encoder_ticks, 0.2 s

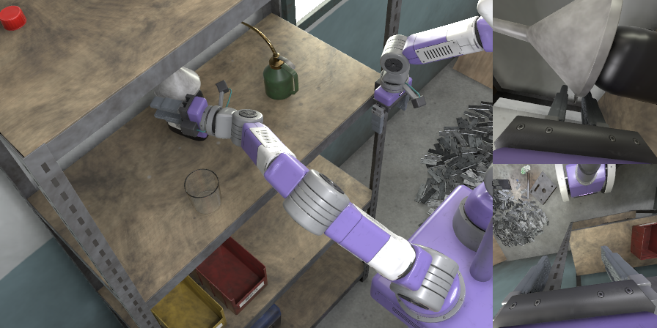R joints -9 11 1 117 -24 58 23, 377 -173 1186, 0 0 -100, 0 100 0, 94. L joints 13 30 22 89 37 -48 32, 701 298 1399, 92 40 0, 2 -5 -100, 28. Torso joints 366. Camera -181 720 2419, 48 -35 -80, -70 -71 -11
1949,2170,2055,3381,1778,2706,2311,94,2191,2394,2293,3056,2466,1506,2410,28,366

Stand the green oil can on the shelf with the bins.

1949,2170,2055,3382,1778,2705,2311,94,2192,2386,2294,3070,2465,1501,2415,28,366
